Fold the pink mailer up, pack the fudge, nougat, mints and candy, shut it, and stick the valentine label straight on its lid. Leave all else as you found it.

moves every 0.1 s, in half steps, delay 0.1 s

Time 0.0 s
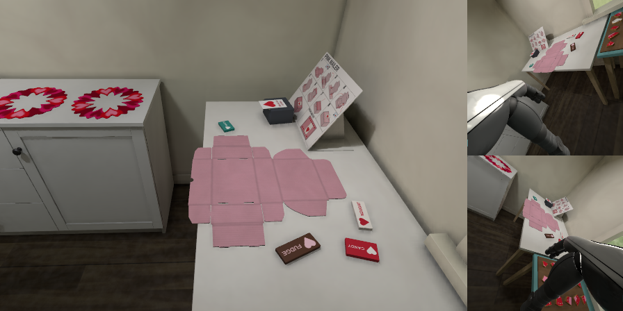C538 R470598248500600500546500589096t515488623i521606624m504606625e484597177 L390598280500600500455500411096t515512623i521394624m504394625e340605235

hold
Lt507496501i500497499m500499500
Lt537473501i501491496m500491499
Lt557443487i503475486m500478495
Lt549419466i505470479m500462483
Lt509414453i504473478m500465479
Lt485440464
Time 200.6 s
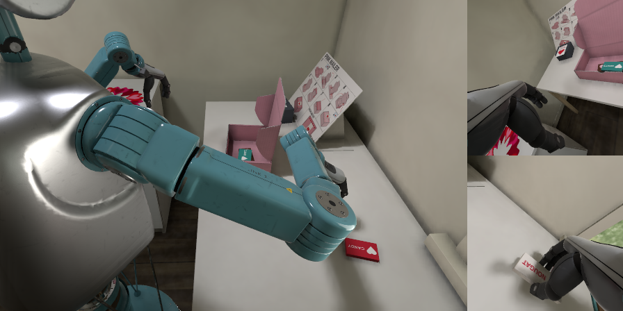C538 R565648398502600500600498495035t514517624i521566626m504568625e537592326 L439614475500600500452500412072t515496624i521410625m504410625e372612452

R384494538498494501500
R386496548498494501500
R388498553e477550575
R394500553501496502500
R403500549501494502500e485516578
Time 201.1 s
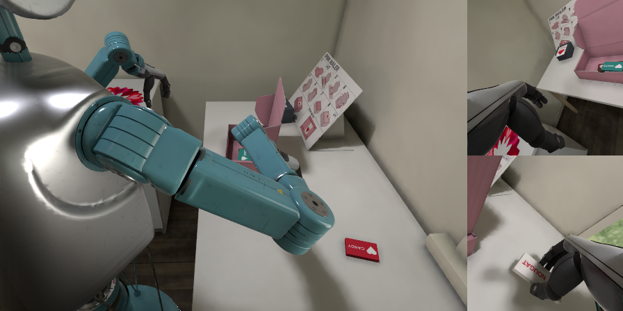C538 R535647409502600500600498500035t514517624i521566626m504568625e532604341 L439614475500600500452500412072t515496624i521410625m504410625e372612452

R409500547e507470588
R405500548498496501500e513438609
R400500551498494501500e499434622
R398498556e477446622
R403498562501494502500e458458617
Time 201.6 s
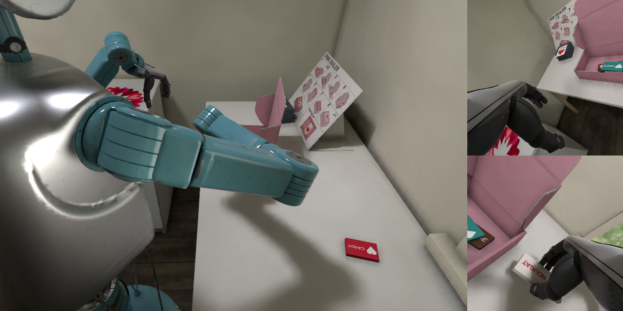C538 R510647422502600500600498505035t514517624i521566626m504568625e530593369 L439614475500600500452500412072t515496624i521410625m504410625e372612452

R430500581499494503500e453456604
R468500600498492501500e455448590
R513498609500494500500e466452564
R545498607501494502500e474470541
R562498606501494502500e476482530
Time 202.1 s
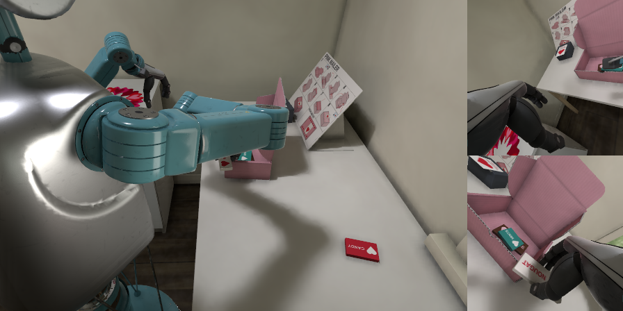C538 R501647445502600499600498509035t514517624i521566626m504568625e520582390 L439614475500600500452500412072t515496624i521410625m504410625e372612452

R563500604503494501500
R557512589502494499500
R549530566502494499500
R539556536
R530574514
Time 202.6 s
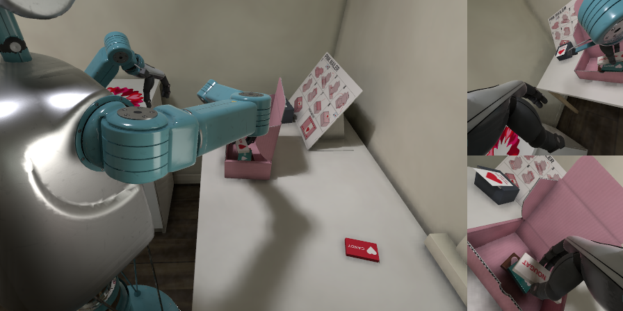C538 R515650467502600500599498514035t514517624i521566626m504568625e511584397 L439614475500600500452500412072t515496624i521410625m504410625e372612452

R515572500
R508554499
R503530497
R501512497
hold
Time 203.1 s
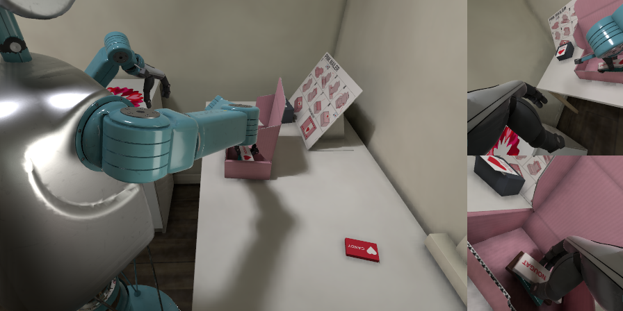C538 R518663468502600500599498514035t514517624i521566626m504568625e507590397 L439614475500600500452500412072t515496624i521410625m504410625e372612452

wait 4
R502502499
hold
hold
R500502500
hold
hold
Rt501510499i499494498m500497499
Rt500501500i500499500m500499500
Rt500499500i500501500m500501500
Rt500499500i500502500m500502500
Rt500498500i500502500m500503500
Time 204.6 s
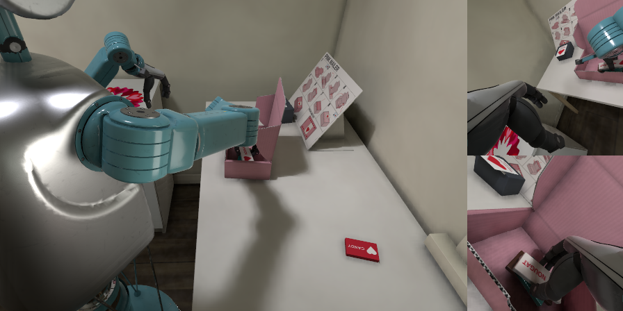C538 R518664468502600500599498514038t514515624i521567626m504569625e507590397 L439614475500600500452500412072t515496624i521410625m504410625e372612452

Rt500498500i500503500m500503500
Rt500492500i500510500m500510500
Rt501488500i500516500m500514500
Rt501482499i500519499m500517499
Rt501484500i500518500m500517500
Rt500485499i500517500m500517500
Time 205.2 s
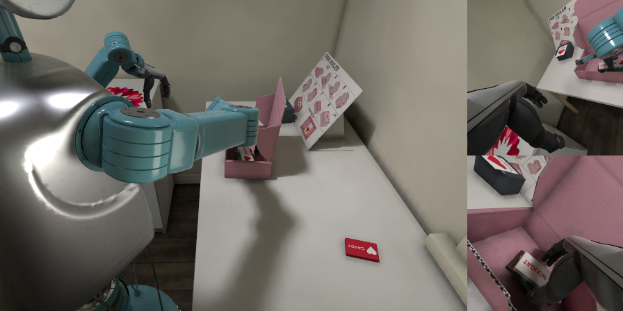C538 R518664468502600500599498514073t515499624i521588626m504587625e507590397 L439614475500600500452500412072t515496624i521410625m504410625e372612452

Rt500493499m500512500
Rt500499500i500505499
Rt500502501
hold
hold
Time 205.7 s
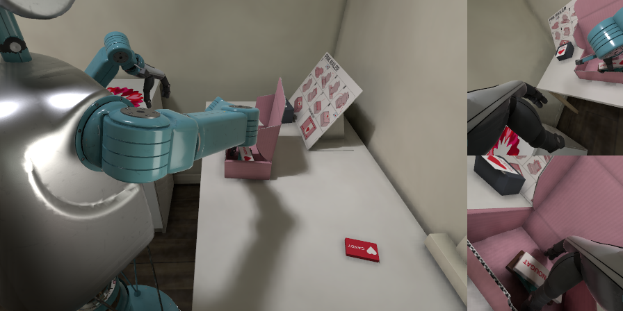C538 R518664468502600500599498514094t515491624i521599626m504602625e507590397 L439614475500600500452500412072t515496624i521410625m504410625e372612452

hold
hold
R496478500
R486432497
R469408483500496500500i500504499
R450422454500488500500e554460473
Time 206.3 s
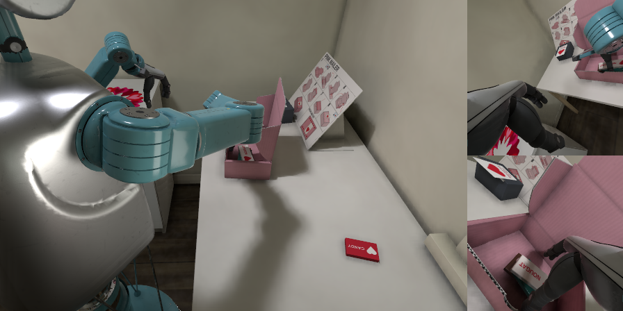C538 R515653467502600501599498515094t515491624i521599626m504602625e512585396 L439614475500600500452500412072t515496624i521410625m504410625e372612452

R437456427498480501500e555474462
R426482407498476501500e549490458
R428496396498474501500e543502454
R442500388498470501500e545506447
R478502390498466501500e554496432
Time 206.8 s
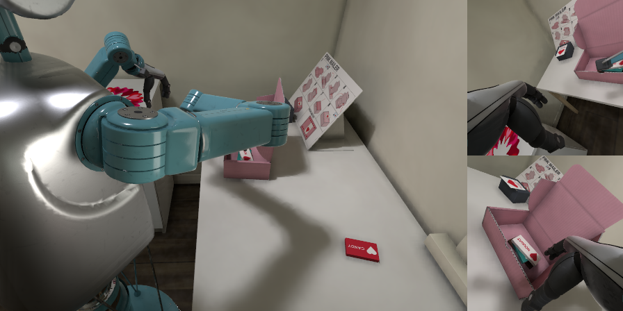C538 R498646444502600502593497536096t515492624i521602625m504602625e525583384 L439614475500600500452500412072t515496624i521410625m504410625e372612452

R534504399496466502500e570482403
R581502414496468502500e575468378
R604502426498470501500e568464361
R611500434499472503500e550462355
R612502436498474501500e534464353
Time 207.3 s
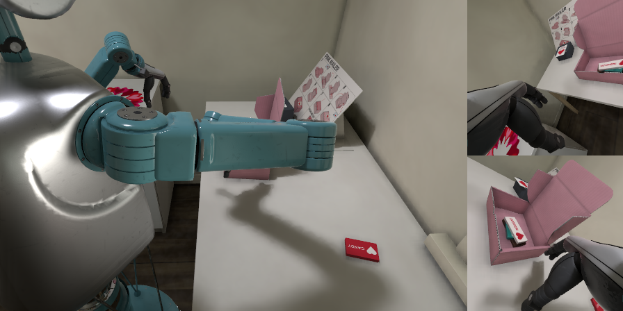C538 R514647424502600501581498559096t515491624i521602625m504602625e539577361 L439614475500600500452500412072t515496624i521410625m504410625e372612452

R612502436500474500500e518466356
R610506432500474500500
R610510430500474500500
R607512429500472500500
R604514426500472500500
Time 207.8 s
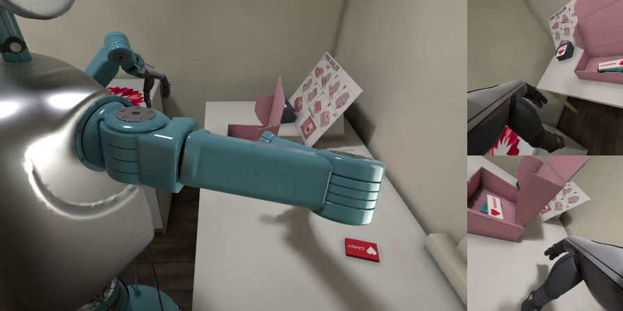C538 R545649404501600501562499578096t515491624i521602625m504602625e541569320 L439614475500600500452500412072t515496624i521410625m504410625e372612452

R604514426501472502500
R597514431501474502500
R586512442502478499500
R574510449501480497500
R569508454499482498500
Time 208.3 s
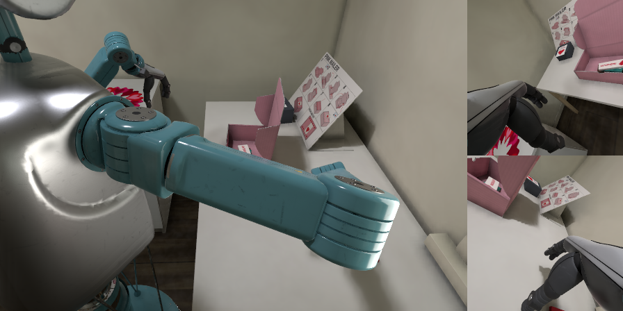C538 R569652388500600501544499590096t515491624i521602625m504602625e537567307 L439614475500600500452500412072t515496624i521410625m504410625e372612452

R566508455500484500500
R564508456500484500500
R564510456500484500500
R569510452500482500500
R574512449500478500500
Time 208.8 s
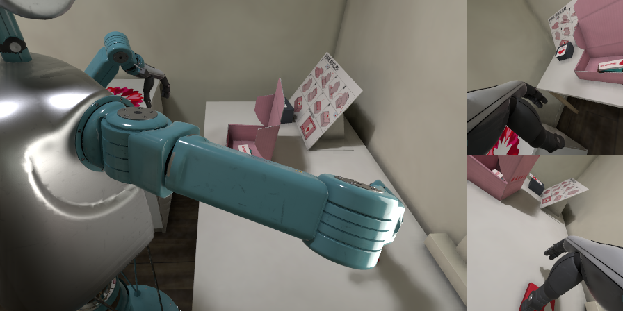C538 R586655375500600501531499595096t515491624i521602625m504602625e538568310 L439614475500600500452500412072t515496624i521410625m504410625e372612452

R565508458499482498500
R535502479501490497500
R510500494
hold
hold
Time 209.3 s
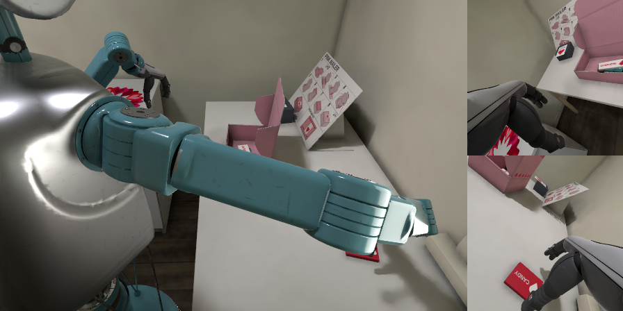C538 R594655370500600501523498597096t515491624i521602625m504602625e540570315 L439614475500600500452500412072t515496624i521410625m504410625e372612452

R498530496t500503500m500498500
R498558494t500509500i500494500m500492500
R498572494t500512500i500490500m500488500
R499564498t500512500i500490499m500488500
R498548496t500512500i500490499m500488500
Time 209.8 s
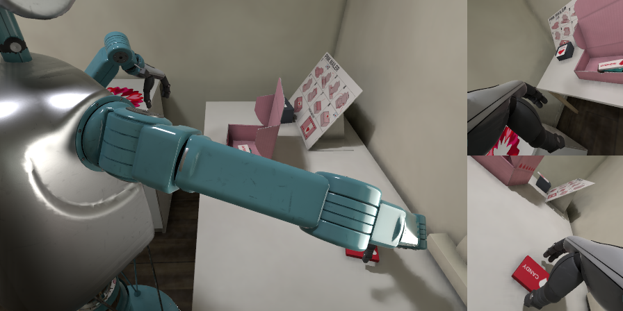C538 R594668369500600501523499597073t515504624i521592625m504590625e540578320 L439614475500600500452500412072t515496624i521410625m504410625e372612452

R499524498t500513500i500488500m500488500
Rt500512500i500487500m500488500
Rt499512500i500487500m500488500
Ri500493500m500495500
R499506503t500501500i500501500m500500499
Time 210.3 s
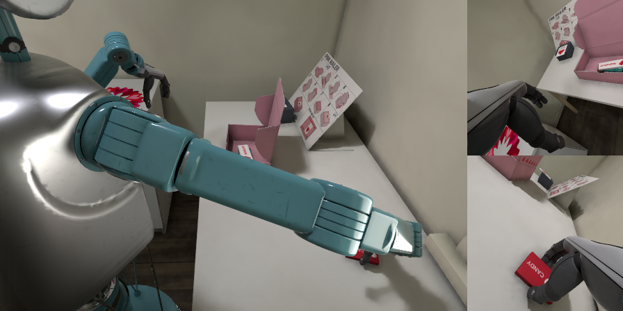C538 R594670368501600501523499597052t516509625i521576625m504576626e540580321 L439614475500600500452500412072t515496624i521410625m504410625e372612452

Rt500507499i500498499m500499499
Rt500513499i500493499m500496499
Rt501517498i500491499m500495499
Rt501517499
Rt501518498i499490499m500494499
Rt501518498
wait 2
R494458507 L474500526500518500500
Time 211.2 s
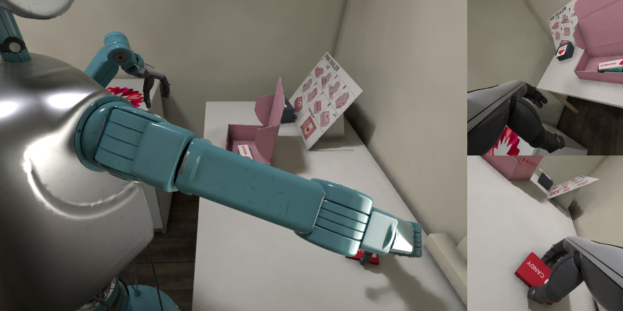C538 R594670368501600501523499597050t515510624i521575625m504575625e540580320 L439614475500600500452500412072t515496624i521410625m504410625e372612452

R484414513 L447500550500534500500
R453410533500504500500 L429500564500542500500
R420446553500504500500 L429500562500542500500
R408476565501504502500 L437500561500542500500
R410486564501506502500 L441500557499540498500
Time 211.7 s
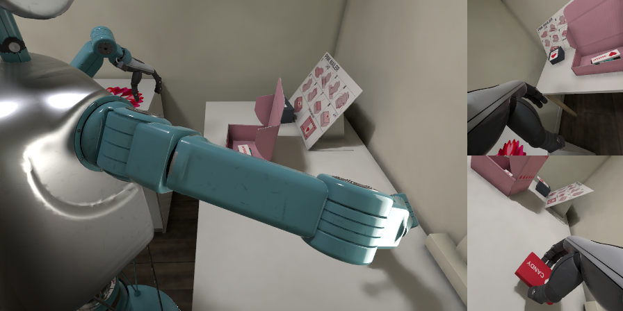C538 R582656376501600500525499597050t515510624i521575626m504575625e538568309 L425614488499600500428500431072t515496624i521410625m504410625e352609454

R410490564 L443498554499536498500
R411490561503504501500 L442498553500536500500
R411494561501504502500 L443500554500536500500
R406492565500506500500 L438500559500540500500
R417492561502506499500 L444500554502536499500
